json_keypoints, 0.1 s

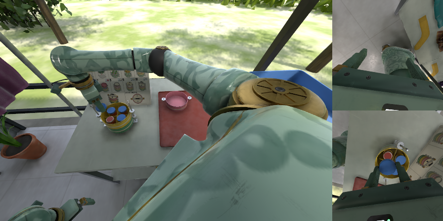R 552 -114 1002, 0 0 -100, 99 -15 0, 45. L 343 218 769, 0 0 -100, 0 -100 0, 110. Base. Head -50 52. Camera 109 -58 1386, 40 -47 -78, -76 -65 0
{"right": {"points": [552.2, -114.4, 1122.3, 519.9, -109.4, 1002.4, 583.9, -119.3, 1002.2]}, "left": {"points": [343.1, 217.8, 889.0, 343.0, 152.9, 769.0, 343.0, 282.9, 769.1]}, "base": [0.0, 0.0, 0.000], "head": [-0.866, 0.899]}

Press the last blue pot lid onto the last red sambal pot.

{"right": {"points": [552.4, -114.4, 1092.0, 524.7, -110.2, 972.0, 579.9, -118.7, 972.0]}, "left": {"points": [343.0, 217.8, 889.1, 342.9, 152.8, 769.1, 342.9, 282.8, 769.1]}, "base": [0.0, 0.1, 0.000]}
